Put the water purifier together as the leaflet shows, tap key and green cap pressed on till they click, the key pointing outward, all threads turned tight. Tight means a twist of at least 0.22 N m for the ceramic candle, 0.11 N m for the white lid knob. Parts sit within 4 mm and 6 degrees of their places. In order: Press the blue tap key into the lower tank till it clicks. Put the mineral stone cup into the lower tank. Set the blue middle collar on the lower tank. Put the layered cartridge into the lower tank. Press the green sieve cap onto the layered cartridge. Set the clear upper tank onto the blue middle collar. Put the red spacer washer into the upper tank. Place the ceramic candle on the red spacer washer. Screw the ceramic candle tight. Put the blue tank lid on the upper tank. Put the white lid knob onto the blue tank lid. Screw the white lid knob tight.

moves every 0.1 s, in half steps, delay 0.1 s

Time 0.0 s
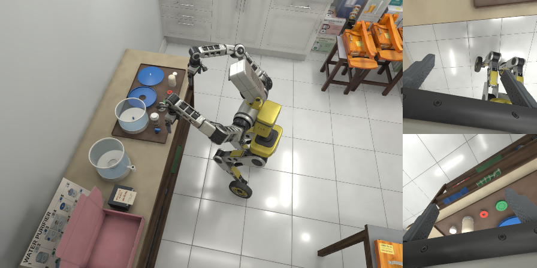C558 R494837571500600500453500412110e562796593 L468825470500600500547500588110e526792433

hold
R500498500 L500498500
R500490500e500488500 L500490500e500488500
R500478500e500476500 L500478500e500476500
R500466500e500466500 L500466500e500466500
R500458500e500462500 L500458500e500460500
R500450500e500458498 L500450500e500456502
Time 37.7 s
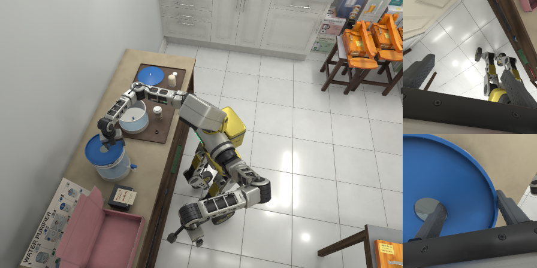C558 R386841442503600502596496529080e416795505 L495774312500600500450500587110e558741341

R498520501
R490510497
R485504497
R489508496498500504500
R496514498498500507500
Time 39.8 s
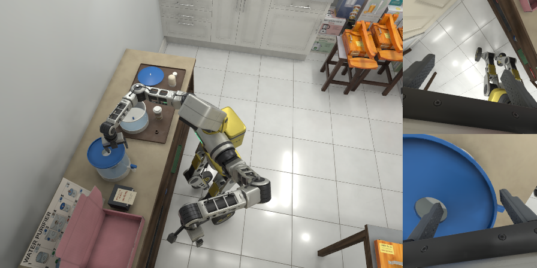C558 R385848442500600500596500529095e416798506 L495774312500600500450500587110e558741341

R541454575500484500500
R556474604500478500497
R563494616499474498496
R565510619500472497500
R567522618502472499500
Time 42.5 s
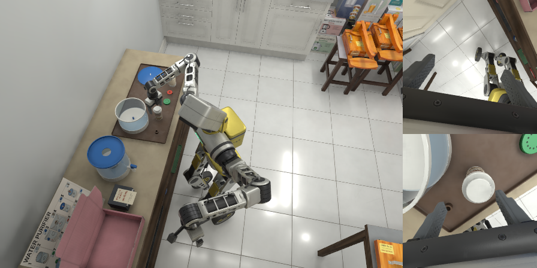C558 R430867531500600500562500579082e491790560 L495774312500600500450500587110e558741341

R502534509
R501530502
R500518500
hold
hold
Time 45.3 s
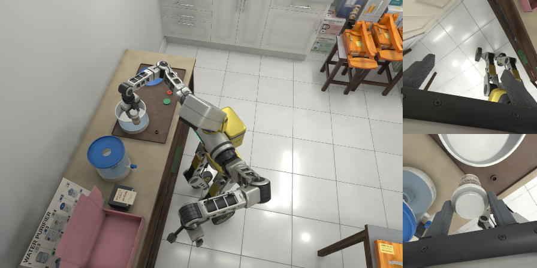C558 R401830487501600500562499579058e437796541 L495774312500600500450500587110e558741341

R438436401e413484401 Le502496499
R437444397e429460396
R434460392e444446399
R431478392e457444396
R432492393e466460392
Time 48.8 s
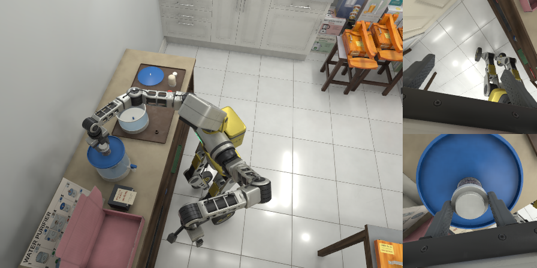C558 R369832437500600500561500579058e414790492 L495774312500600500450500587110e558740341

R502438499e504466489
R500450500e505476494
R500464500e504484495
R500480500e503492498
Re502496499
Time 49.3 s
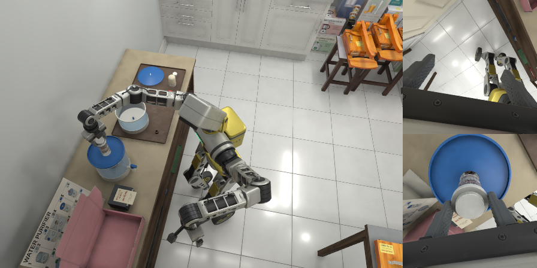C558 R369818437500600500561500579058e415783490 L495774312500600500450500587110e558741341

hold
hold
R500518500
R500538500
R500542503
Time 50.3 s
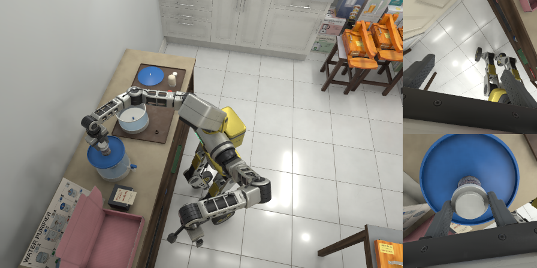C558 R369832437500600500561500579058e414789492 L495774312500600500450500587110e558741341

R500552500e501518507
R500550500e501518507
R500540500e501516504
R500530500e500514503
R501518502e500508503
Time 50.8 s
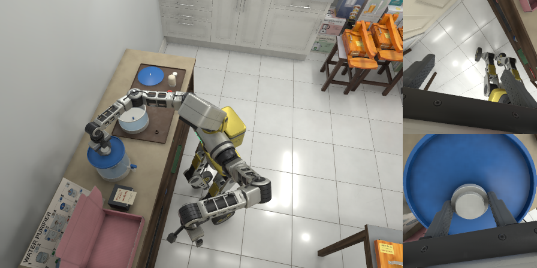C558 R369845437500600500561500579058e414794493 L495774312500600500451500587110e558740341

Re500502503
hold
hold
R500480500
R500458500
R500442497
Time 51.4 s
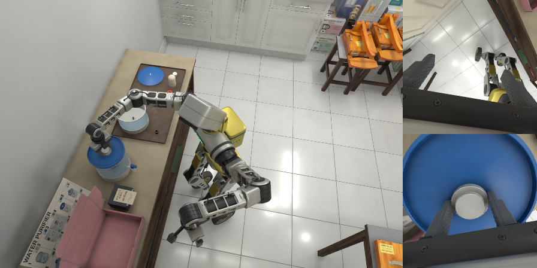C558 R369845437500600500561500579058e414795494 L495774312500600500450500587110e558741341

R502438499
R500436500
R500434500
R500436500e504466492
R500438500e504466489
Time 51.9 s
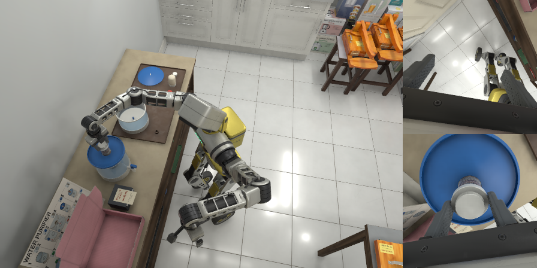C558 R369829437500600500561500579058e414788492 L495774312500600500450500587110e558741341

R500450500e504474489
R500464500
R500480500
hold
hold
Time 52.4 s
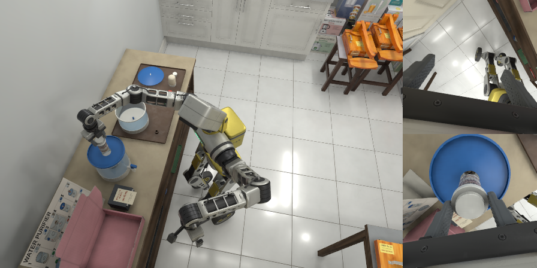C558 R369817437500600500561500579058e415782489 L495774312500600500451500587110e558741341

R502516499
R502536499
R500542500
R498536501
R500536500
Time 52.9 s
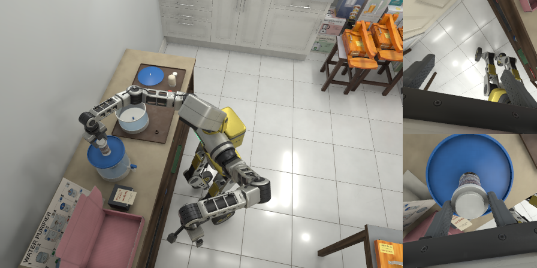C558 R369823437500600500561500579058e414785491 L495774312500600500450500587110e558741341

R500542500
R501548502
R500552500
R502552499
R500550500e501518507
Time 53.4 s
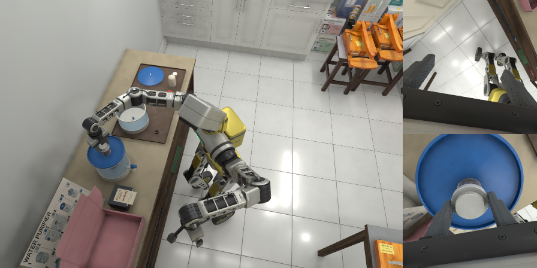C558 R369837437500600500561500579058e414793493 L495774312500600500450500587110e558741341

R500542500e501512504
R501532502
R501516502
hold
hold
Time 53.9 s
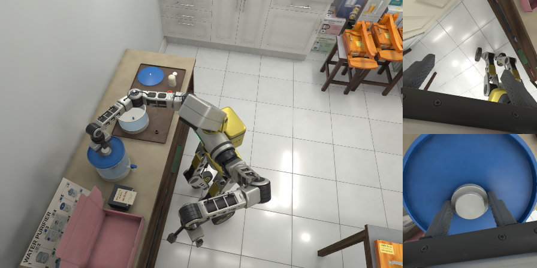C558 R369846437500600500561500579058e414795494 L495774312500600500450500587110e558741341

R502500499500500500516
hold
R500498500
hold
R500496500
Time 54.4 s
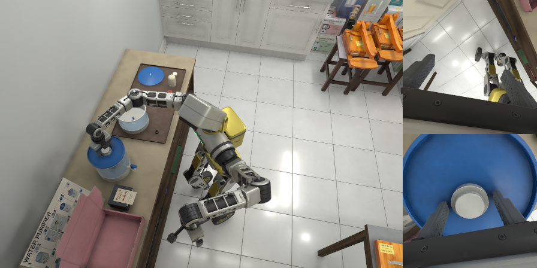C558 R369846437500600500561500579074e414795494 L495774312500600500450500587110e558741341

R500478500
R504458505
R520452535
R538460572500502500500
R552480599
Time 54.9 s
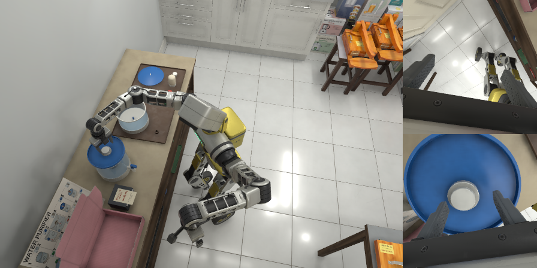C558 R372838442500600500561500579074e414792497 L495775311500600500450500587110e558741341

R560496610500502500500e543502624
R567510615500502497500e556506624
R567518615500502497500e567510615
R565524616502502499500e576512608
R564526615502502499500
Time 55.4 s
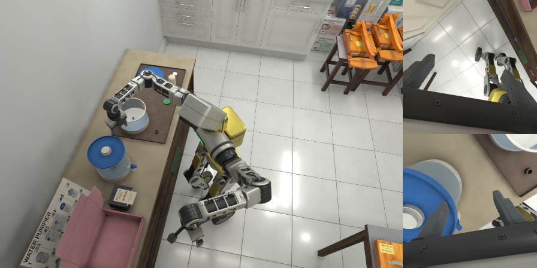C558 R388838472499600500563501578074e427793528 L496775312500600500450500587110e558741341

R564528615500502497500
R565528616500504497500
R564528615
R563528613e618500560
R564528612500502500500e622502549
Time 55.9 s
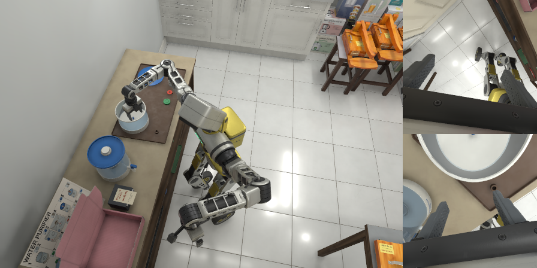C558 R405846503500600500565500576074e453795552 L495774312500600500450500587110e558741341

R564526612e624502535
R563526613500502500500e621500522
R563530613502502499500e611498510
R559542609502502499500e604500503
R556556601500502500500
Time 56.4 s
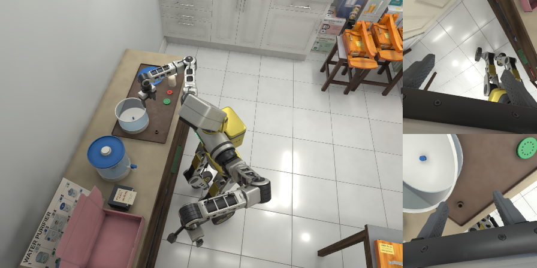C558 R423854533500600500566500575074e487795561 L496774312500600500450500587110e558741341

R551572592500502500500
R548584587502502499500
R546590581502502499500e535516493 Le501500502
R543588578e528524493
R537576567501502502500
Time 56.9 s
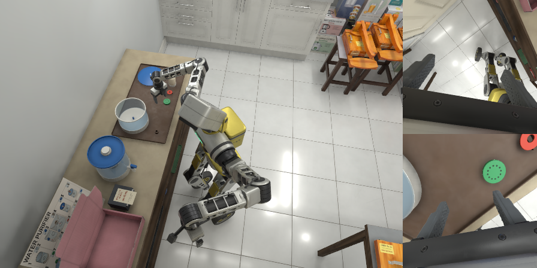C558 R436875557500600499567500574074e503796559 L495774312500600500450500587110e558741341

R531562557
R522544538
R514528525
R507512512e494492502
Re494490502
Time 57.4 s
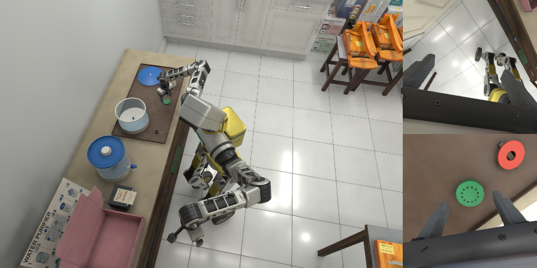C558 R442888569500600500568500573074e506800558 L495774312500600500450500587110e558741341

hold
hold
R498520501
R497536500
R497538500
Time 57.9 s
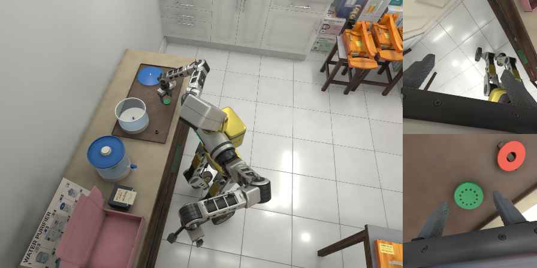C558 R442891569500600500568500573074e505800559 L496774311500600500450500587110e558741341

R500530500
R500516500
hold
R500500500
R500500500500500500460
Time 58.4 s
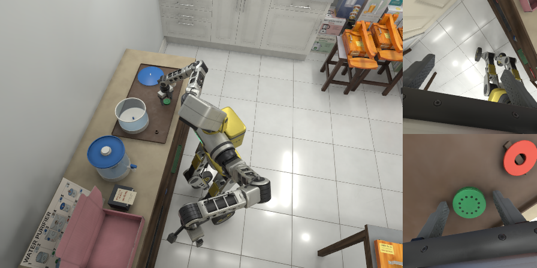C558 R442896569500600500568500573074e502802559 L495774312500600500450500587110e558741341

R500500500500500500460
R500500500500500500460
R500500500500500500490
R500500500500500500490
R500500500500500500490
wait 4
R495476491e507492499
R490450480e512486499
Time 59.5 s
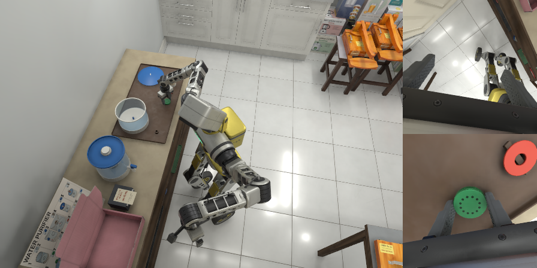C558 R442896569500600500568500573050e502802559 L495774312500600500450500587110e558741341

R478426459e510474500
R464410437e497468502
R457404422e484472505
R452404413499500498500e471480505 Le502500499
R449410405e455488507 Le499502498
